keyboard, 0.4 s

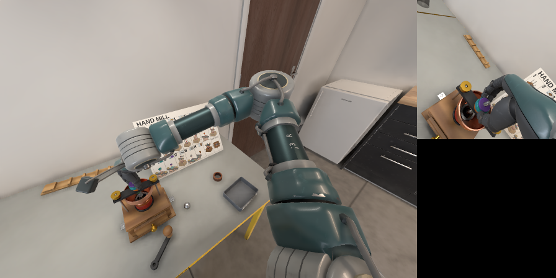R -240 389 269, -1 100 1, -81 -1 59, 25, tips 15 27 124, 23 69 126, 6 67 125, -10 43 56, -22 42 51. Base. Camera 586, 0 61 79, 100 0 0

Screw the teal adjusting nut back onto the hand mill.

> a1 f1 s1 e18 x15 thumb 2 2 0 index 0 -1 0 middle -1 -1 0
